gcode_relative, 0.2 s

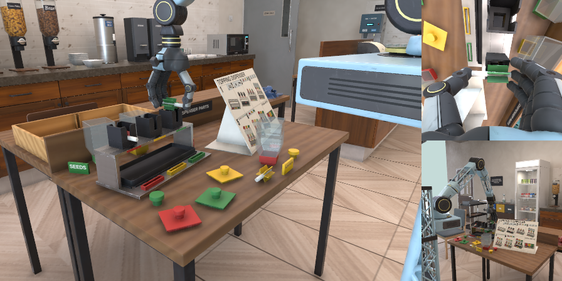R 702 194 201, 2 1 -100, 92 39 2, 82, tips 0 -54 176, 30 46 178, 0 51 178, -30 48 178. Base. Camera -181 686 409, 76 -56 -33, -59 -80 -1

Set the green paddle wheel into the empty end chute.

G91 G1 X-0.1 Y0.0 Z-16.8 A0.0 B0.0 C0.0 S67.4
